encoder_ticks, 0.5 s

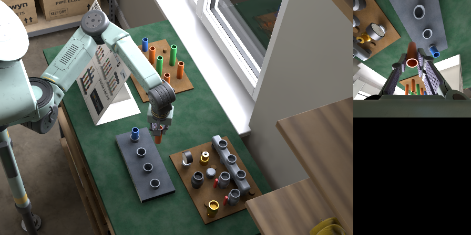R joints -40 111 83 119 75 94 41, 622 -121 908, 9 16 -98, -86 51 0, 25. Torso joints 611. Base. Camera 121 -1113 2431, 30 53 -79, 91 -40 8
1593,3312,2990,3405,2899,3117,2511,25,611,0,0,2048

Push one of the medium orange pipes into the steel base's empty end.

1800,3287,3016,3378,2897,3131,2295,0,611,0,0,2048
